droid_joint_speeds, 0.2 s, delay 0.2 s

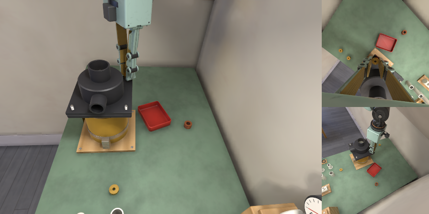R joints 37 50 74 1 57 20, 779 -556 228, -2 2 -100, -84 -54 0, 26. Torso joints 166. Camera 250 -584 581, 70 -14 -70, -10 -99 9

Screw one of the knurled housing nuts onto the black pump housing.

[0.01, 0.00, 0.00, 0.01, -0.01, 1.51, 1.00, 0.000]
